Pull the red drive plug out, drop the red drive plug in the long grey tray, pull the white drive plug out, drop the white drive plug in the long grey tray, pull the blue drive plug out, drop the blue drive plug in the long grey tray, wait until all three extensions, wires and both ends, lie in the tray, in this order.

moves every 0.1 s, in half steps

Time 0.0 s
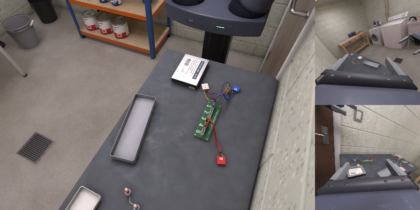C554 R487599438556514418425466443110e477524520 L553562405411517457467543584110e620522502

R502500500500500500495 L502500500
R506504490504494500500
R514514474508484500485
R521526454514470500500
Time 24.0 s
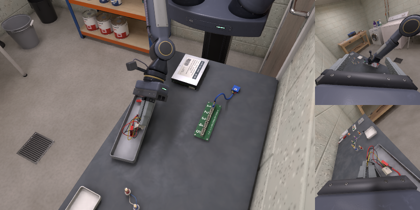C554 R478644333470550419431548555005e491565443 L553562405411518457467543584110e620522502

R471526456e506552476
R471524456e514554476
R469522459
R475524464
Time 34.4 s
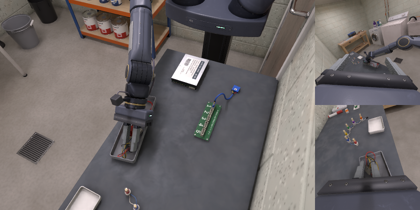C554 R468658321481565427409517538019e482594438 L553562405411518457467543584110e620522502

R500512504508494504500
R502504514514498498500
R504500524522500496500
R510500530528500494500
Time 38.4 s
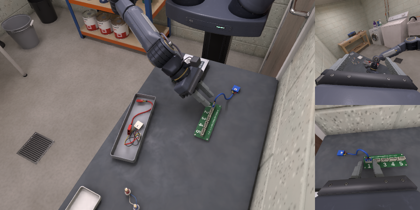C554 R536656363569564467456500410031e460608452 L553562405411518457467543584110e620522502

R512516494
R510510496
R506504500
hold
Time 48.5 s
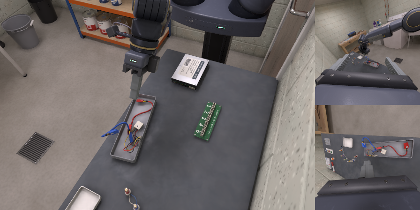C554 R476618341474586457523549584000e492560445 L553562405411518457467543584110e620522502

R498496500
hold
R500498502
hold
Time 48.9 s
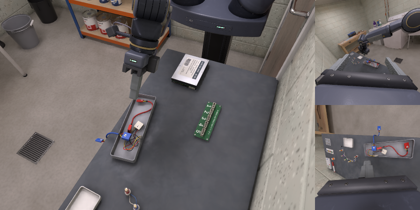C554 R476618341473586456523550584000e493560445 L553562405411518457467543584110e620522502

hold
hold
hold
hold
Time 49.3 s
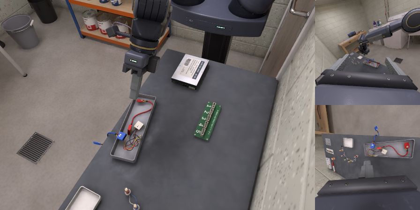C554 R476618341473586456523550584000e493560445 L553562405411518457467543584110e620522502

hold
hold
hold
hold
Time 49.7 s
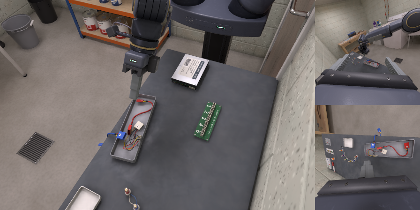C554 R476618341473586456523550584000e493560445 L553562405411518457467543584110e620522502

hold
hold
hold
hold
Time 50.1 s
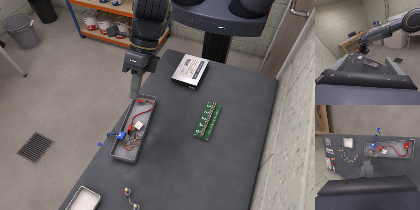C554 R476618341473586456523550584000e493560445 L553562405411518457467543584110e620522502

hold
hold
hold
R486516504498498498514
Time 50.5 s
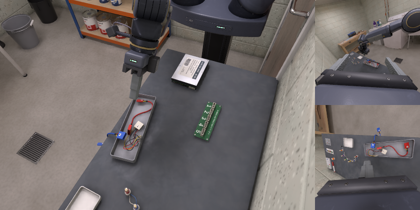C554 R476618341474586456522550584000e493560445 L553562405411518457467543584110e620522502

R472536506496496496509
R454556511494496494500
R444568511492494492515
R436580513490492492500
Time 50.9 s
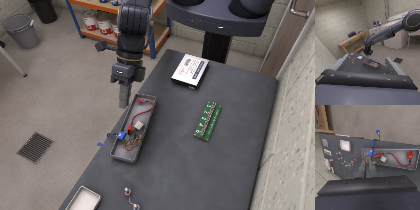C554 R466631342479585451522553582008e484562447 L553562405411518457467543584110e620522502

R438580511490492492508
R448576505492494494500
R464564497496496496500
R482550490498498498500
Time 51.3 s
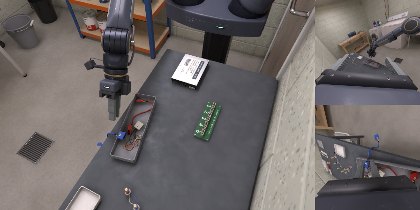C554 R456647342484583447521555581017e474571448 L553562405411518457467543584110e620522502

R492536488
R498520492
R500508498
R500500500
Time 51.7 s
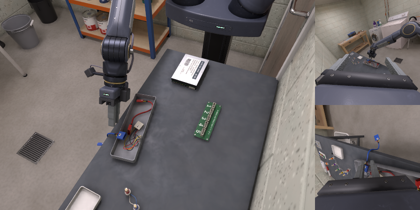C554 R455651341484583446521556580017e474576446 L553562405411518457467543584110e620522502

hold
hold
hold
R496512492
R492524484
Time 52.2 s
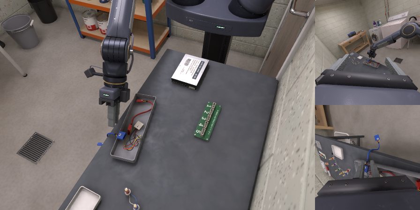C554 R455652340484583446521556580017e474578445 L553562405411518457467543584110e620522502

R492528484
R494520488
R498518490
R498514490
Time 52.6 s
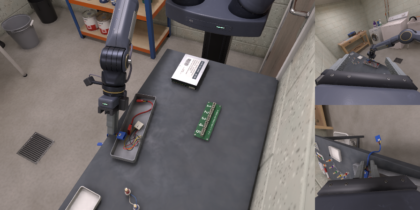C554 R453657337484583447521556581017e475586442 L553562405411518457467543584110e620522502

R500508494
hold
R500498502
R500498502500500500496
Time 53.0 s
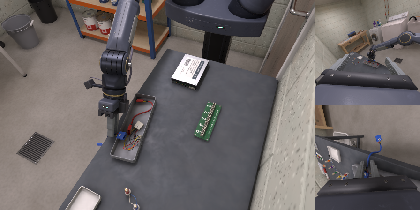C554 R453659336484583446521556580017e476589441 L553562405411518457467543584110e620522502

R500498502
hold
hold
hold
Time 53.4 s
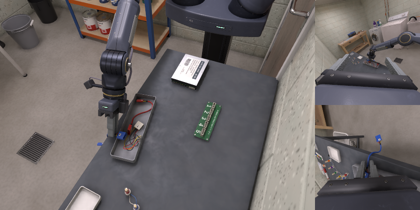C554 R453659336485583447521556581013e476589441 L553562405411518457467543584110e620522502

R500498502498500500496
hold
R500498502500500500497
hold
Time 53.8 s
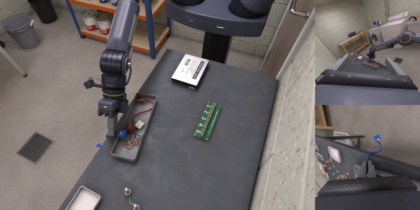C554 R453659336485583446521556580004e476589442 L553562405411518457467543584110e620522502

hold
hold
R502498502500500500497
hold
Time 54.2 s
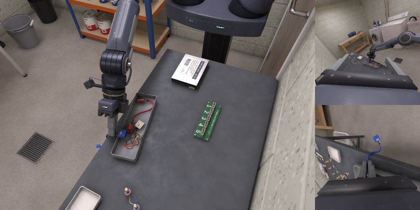C554 R453659336485583446521556580004e476589441 L553562405411518457467543584110e620522502

hold
R500498504500500500506
R500496504
R500484504
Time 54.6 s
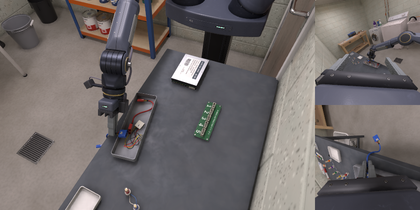C554 R453658336485583446521556580004e476589442 L553562405411518457467543584110e620522502

R498468506
R492450510
R486440516
R484430520500496502500
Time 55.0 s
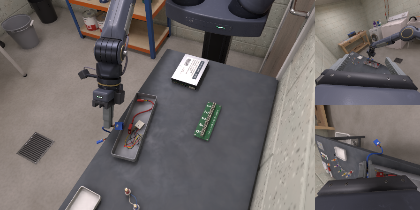C554 R451648338485583446520556580004e474582444 L553562405411517457467543584110e620522502

R488426522500490504500e488444524
R496416524500484508500e488438528
R506414526500476510500e485440534
R515426532500470514500
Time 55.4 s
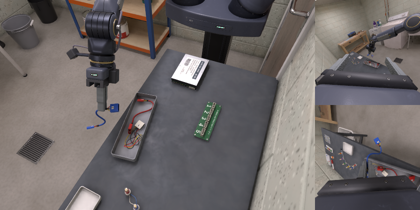C554 R451631343487582444505557582004e471569451 L553562405411517457467543584110e620522502

R521440534500464516500
R520462526500458518500
R516482516500452520500
R512494512500450522500
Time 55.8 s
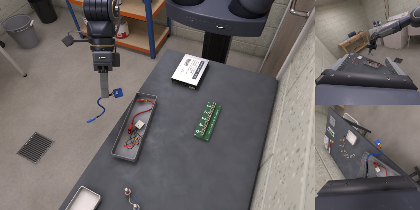C554 R455624347494581441470555578004e466561458 L553562405411518457467543584110e620522502

R514496514500448524500
R516494514498448524500
R516496516498448524500
R516498516500450522500
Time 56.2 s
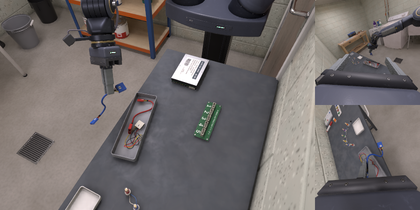C554 R458624350502580440434546560004e461562462 L553562405411518457467543584110e620522502

R516500516500450522500
R516502518500450522500
R518502518500448524500
R520502518500448524500
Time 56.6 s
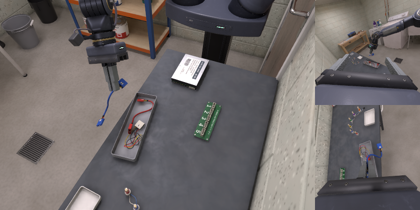C554 R461624354510582443410532530004e457565464 L553562405411518457467543584110e620522502

R520502518498448522500
R518502520498448522500
R516502520500450524500
R516502518500452524500
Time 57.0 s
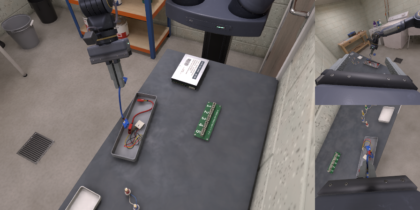C554 R465625357516584448401516494004e455567466 L553562405411518457467543584110e620522502

R516502516500454520500e502504496
R512500514500464516500
R508498510500476510500
R506498506500488506500
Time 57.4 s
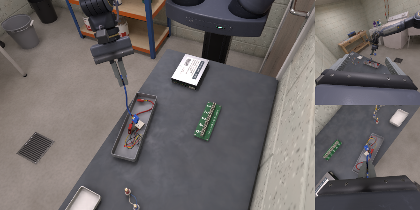C554 R467625359519586453404506472004e455568465 L553562405411518457467543584110e620522502

R502500504500494504500
hold
R502498502
hold
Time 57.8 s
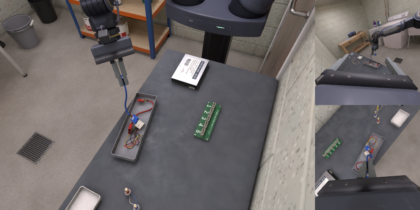C554 R467626360519586453405505470004e455568465 L553562405411518457467543584110e620522502

hold
hold
hold
R504500502498500506500
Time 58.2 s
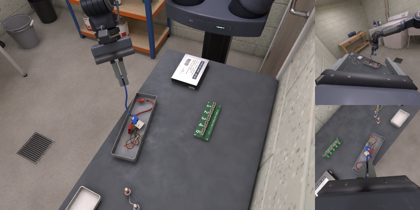C554 R467626360519586453405504470004e455568465 L553562405411518457467543584110e620522502

R508502504498502514500
R512502506496504524500
R516504506497504532500
R518504506497504534500
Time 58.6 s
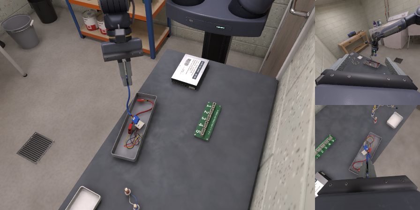C554 R470627360501587451405486472004e459561466 L553562405411518457467543584110e620522502

R518504506495506534500
R518504508495506536500
R516504508497506536500
R516504506497504536500
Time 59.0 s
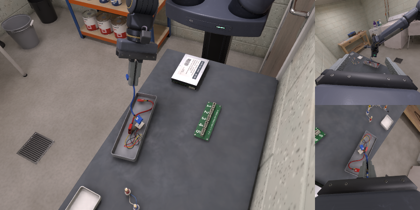C554 R473628361477583449411461477004e469552463 L553562405411518457467543584110e620522502

R514506506497504532500
R510518506496504522500
R508534504496502514500
R504548502
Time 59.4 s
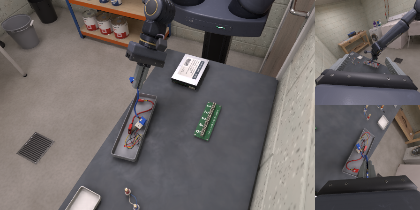C554 R475634362464577448418447480004e477550459 L553562405411518457467543584110e620522502

R504554500500500502500
R504556494
R504556486
R506550484
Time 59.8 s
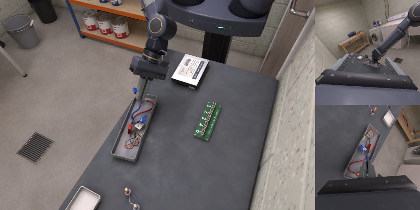C554 R476646359463577448418447479004e478556453 L553562405411518457467543584110e620522502

R506546486
R504538488
R504532490
R504528490
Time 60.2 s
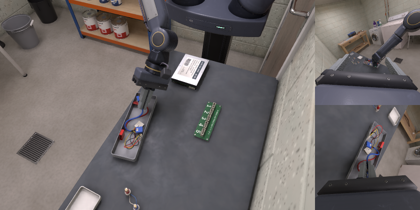C554 R477654357464577448418447480004e480563449 L553562405411518457467543584110e620522502

R504524490
R502516496
R500504500
hold
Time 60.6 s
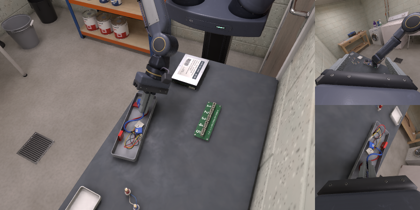C554 R477657355463577448418447479004e480565447 L553562405411518457467543584110e620522502

hold
R500498502500500500516
hold
hold
hold
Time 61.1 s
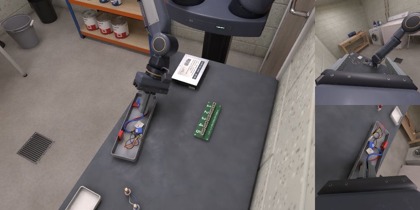C554 R477657355463577448418447479004e480565447 L553562405411518457467543584110e620522502

hold
hold
R504490506
R508474514
